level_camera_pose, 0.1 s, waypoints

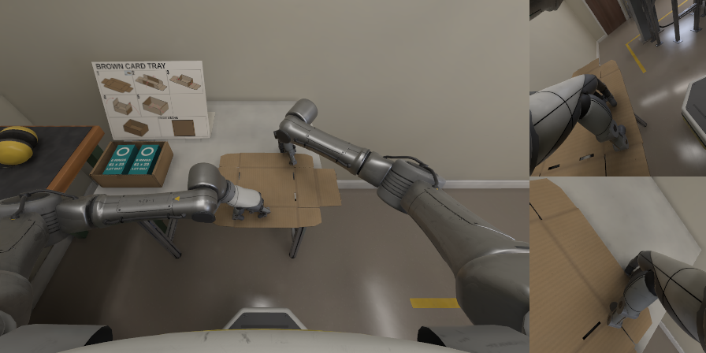R 90 633 567, 13 93 -35, -32 37 87, 27, tips 15 21 122, 17 81 123, 6 47 80, -11 43 71. L -45 646 327, 0 100 0, -99 0 -14, 26, tips 15 -21 122, 17 -80 123, 6 -47 80, -11 -43 71. Base. Head 0 52. Camera 647, 0 79 61, 100 0 0
R523658392513593465468537587027t500500500i500500500m500500500r500500500 L489662332500600500401500486026t500500500i500500500m500500500r500500500 B500500500 E500500

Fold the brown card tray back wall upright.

Rt500501500m500500499r500500499 L490655346500600500401500486026i499499501 E502500
